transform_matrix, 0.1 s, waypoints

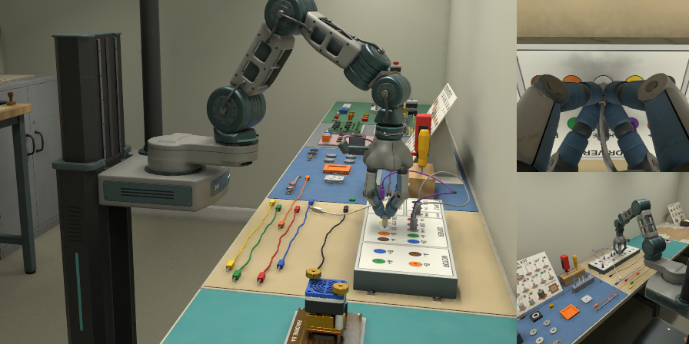R 594 -118 90, 0 0 -100, 70 71 0, 9, tips 0 -14 158, 15 0 158, 0 14 158, -14 0 158. Base. Camera 617 -1551 525, -21 95 -24, 98 22 1
matrix: -0.714 0.700 0.001 0.594 0.700 0.714 0.002 -0.118 0.001 0.002 -1.000 0.090; gripper: 0.009; thumb: 0.000 -0.014 0.158; index: 0.015 0.000 0.158; middle: 0.000 0.014 0.158; ring: -0.014 0.000 0.158
base: 0.000 0.000 0.000

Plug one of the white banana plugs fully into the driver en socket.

matrix: -0.714 0.700 0.000 0.594 0.700 0.714 0.002 -0.118 0.001 0.001 -1.000 0.089; gripper: 0.003; thumb: 0.000 -0.008 0.158; index: 0.009 0.000 0.158; middle: 0.000 0.015 0.157; ring: -0.014 0.000 0.157
base: 0.000 0.000 -0.001
